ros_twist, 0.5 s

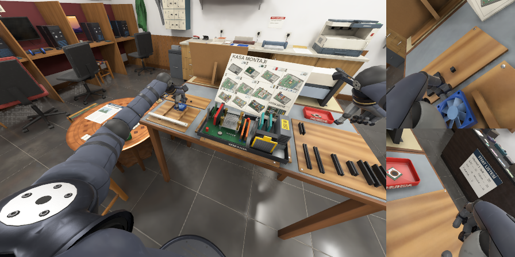R 747 -343 921, 0 1 -100, 56 -83 0, 25, tips 17 19 106, 16 75 108, 6 44 74, -10 40 66, -21 39 60. L 706 407 821, 0 0 -100, -100 -2 0, 52, tips 15 -12 124, 24 -79 125, 6 -80 125, -10 -40 63, -21 -39 57. Base. Camera 125 36 1262, 66 32 -68, 44 -90 0

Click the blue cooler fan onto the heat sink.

right_twist: {linear: {x: 0.000, y: 0.000, z: 0.000}, angular: {x: 0.00, y: 0.00, z: 0.00}}
right_gripper: {position: 0.025}
right_thumb: {thumb_x: 0.000, thumb_y: 0.000, thumb_z: 0.000}
right_index: {index_x: 0.000, index_y: 0.000, index_z: 0.000}
right_middle: {middle_x: 0.000, middle_y: 0.000, middle_z: 0.000}
right_ring: {ring_x: 0.000, ring_y: 0.000, ring_z: 0.000}
right_little: {little_x: 0.000, little_y: 0.000, little_z: 0.000}
left_twist: {linear: {x: -0.001, y: 0.000, z: 0.042}, angular: {x: 0.00, y: 0.00, z: 0.00}}
left_gripper: {position: 0.037}
left_thumb: {thumb_x: -0.001, thumb_y: -0.003, thumb_z: 0.000}
left_index: {index_x: -0.002, index_y: 0.006, index_z: -0.002}
left_middle: {middle_x: 0.000, middle_y: 0.007, middle_z: -0.001}
left_ring: {ring_x: 0.000, ring_y: 0.000, ring_z: -0.008}
left_little: {little_x: 0.000, little_y: -0.001, little_z: -0.005}
cmd_vel: {linear: {x: 0.000, y: 0.000}, angular: {z: 0.000}}
